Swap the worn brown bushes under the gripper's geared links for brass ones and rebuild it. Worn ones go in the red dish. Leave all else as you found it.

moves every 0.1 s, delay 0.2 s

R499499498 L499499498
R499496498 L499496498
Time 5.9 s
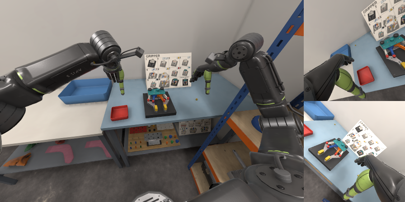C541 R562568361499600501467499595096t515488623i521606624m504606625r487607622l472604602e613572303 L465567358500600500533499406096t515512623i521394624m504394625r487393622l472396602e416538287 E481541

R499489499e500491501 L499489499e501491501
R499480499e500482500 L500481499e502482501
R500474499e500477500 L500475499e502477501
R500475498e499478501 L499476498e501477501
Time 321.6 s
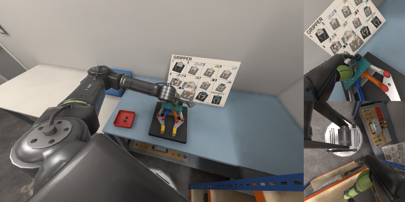C549 R555667195518576437478565573096t515488623i521606624m504606625r487607622l472604602e525592144 L535623346500600500453500412000t532422595i527390621m505460564r490462558l478462555e449568344 E533549

L518499504i508504502
L497499525i504507503
L476498518i501502501
L466499498
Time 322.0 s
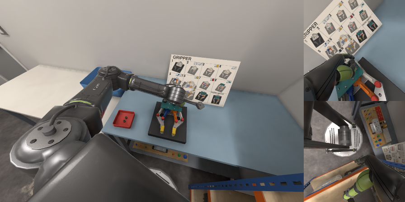C549 R554667195517576437478565573096t515488623i521606624m504606625r487607622l472604602e523592144 L542623347500600500452499412000t532422595i529389621m505460564r490462558l478462555e457569345 E533549

L486500486i499500500
L513500484
L528500484e531502503
L531499486i503501500
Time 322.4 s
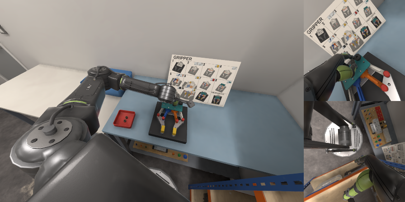C549 R555667195518576437478565573096t515488623i521606624m504606625r487607622l472604602e525592144 L535623346500600500453500412000t532422595i527390621m505460564r490462558l478462555e449568344 E533549

L519499503i506505502
L497499524i504506502
L476498518i502502501
L466499499
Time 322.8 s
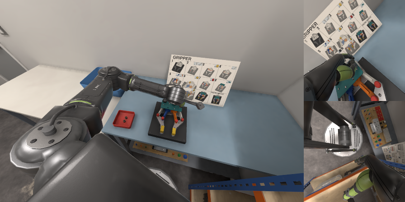C549 R554668195517576437478565573096t515488623i521606624m504606625r487607622l472604602e523592145 L541623349500600500452499412000t532422595i528389621m505460564r490462558l478462555e455569345 E533549

L485500487
L513500484e517502502
L529500483e533503503
L531500486i503501500e530502502
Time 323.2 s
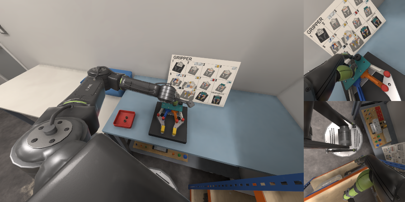C549 R555667195518576437478565573096t515488623i521606624m504606625r487607622l472604602e525592144 L536623346500600500453500412000t532422595i524389621m505460564r490462558l478462555e452569344 E533549

L518499503i506505502
L497499525i504506502
L476499518i502502501
L467499498
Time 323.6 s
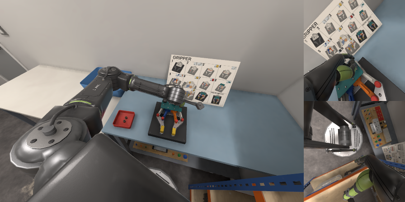C549 R554668195517576437478565573096t515488623i521606624m504606625r487607622l472604602e523592144 L542623347500600500452499412000t532422595i528389621m505460564r490462558l478462555e457569344 E533549

L486499486i499500500
L513499484
L528500484e531503503
L530500486e530502502
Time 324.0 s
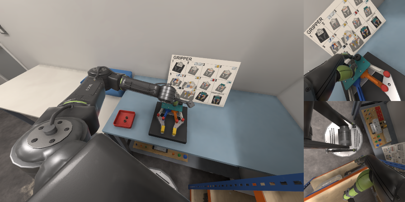C549 R555667195518576437478565573096t515488623i521606624m504606625r487607622l472604602e525592144 L535623346500600500453500412000t532422595i527390621m505460564r490462558l478462555e449569343 E533549

L519499503i509505502e513499501
L498499524i504508503e488494501
L476498519i501502501
L466499498i499500500
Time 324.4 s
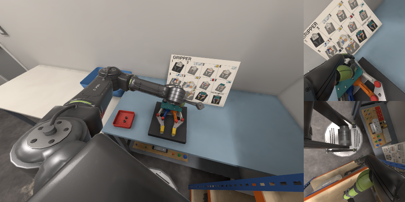C549 R554668195517576437478565573096t515488623i521606624m504606625r487607622l472604602e523592144 L541623349500600500452499412000t532422595i530390621m505460564r490462558l478462555e455568345 E533549

L486500486i499499500
L513500484
L528500484
L530499486
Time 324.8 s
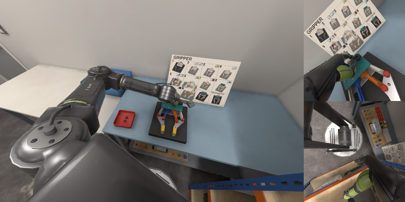C549 R555667195518576437478565573096t515488623i521606624m504606625r487607622l472604602e525592144 L535623346500600500453500412000t532422595i526389621m505460564r490462558l478462555e449568344 E533549

L518499504i508506502
L498499525i504506502e489493501
L476499518i501502501
L466499498
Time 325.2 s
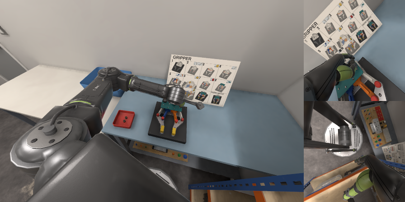C549 R554667195517576437478565573096t515488623i521606624m504606625r487607622l472604602e523592144 L542623347500600500452500412000t532422595i529390621m505460564r490462558l478462555e457570344 E533549

L485500486i499500500
L513499484
L529500484
L531499486i503501500
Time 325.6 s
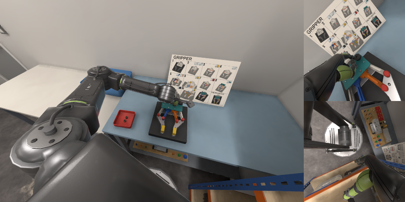C549 R555667195518576437478565573096t515488623i521606624m504606625r487607622l472604602e525592144 L536623346500600500453500412000t532422595i524389621m505460564r490462558l478462555e452569344 E533549

L519499503i506505502e512498501
L498499524i504507503e489492501
L476499519i502502501
L464499500
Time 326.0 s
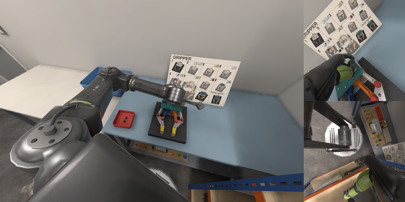C549 R554668195517576437478565573096t515488623i521606624m504606625r487607622l472604602e523592144 L542623347500600500452500412000t532422595i528389621m505460564r490462558l478462555e457570344 E533549

L475499493
L492499496i500499500
L501500499
hold
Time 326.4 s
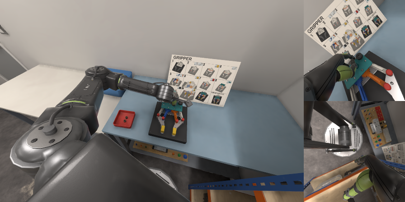C549 R554667195518576437478565573096t515488623i521606624m504606625r487607622l472604602e524592144 L532623348501600500452500412000t532422595i529391621m505460564r490462558l478462555e447568343 E533549

hold
hold
L511500494
L523500487
